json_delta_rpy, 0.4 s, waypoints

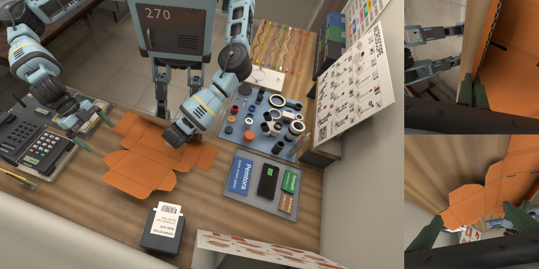R 530 -204 944, 24 55 -80, -94 32 -7, 110. L 412 49 838, -60 -9 -80, 78 -28 -56, 3. Base. Camera 907 141 1612, -53 2 -85, -6 100 7

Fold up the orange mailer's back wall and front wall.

{"right": {"position": {"x": -0.4, "y": 0.3, "z": -1.0}, "rotation": {"roll": 0.0, "pitch": 0.1, "yaw": 0.0}}, "left": {"position": {"x": -10.0, "y": 6.6, "z": 2.4}, "rotation": {"roll": -5.6, "pitch": -17.5, "yaw": 0.8}, "grip": 0.05}}
